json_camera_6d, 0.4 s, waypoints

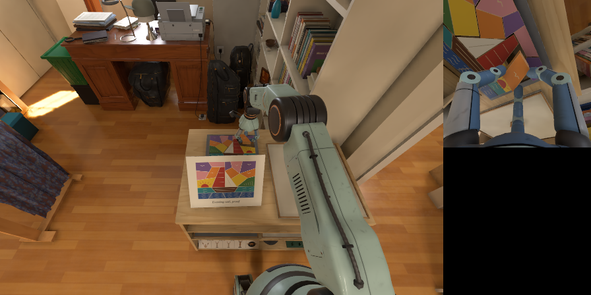R 122 -48 943, -3 62 79, 87 -37 32, 38, tips 0 -30 147, 22 15 145, -20 15 145. Base. Camera 798, 0 -60 -80
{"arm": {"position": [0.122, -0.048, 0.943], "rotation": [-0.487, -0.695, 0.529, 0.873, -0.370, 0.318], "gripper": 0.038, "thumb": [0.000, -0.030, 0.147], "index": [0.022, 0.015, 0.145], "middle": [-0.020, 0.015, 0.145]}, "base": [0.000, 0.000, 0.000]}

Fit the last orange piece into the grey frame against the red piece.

{"arm": {"position": [0.114, -0.044, 0.952], "rotation": [-0.457, -0.709, 0.538, 0.889, -0.343, 0.303], "gripper": 0.023, "thumb": [0.000, -0.021, 0.144], "index": [0.019, 0.011, 0.144], "middle": [-0.017, 0.010, 0.143]}, "base": [0.000, 0.000, 0.000]}
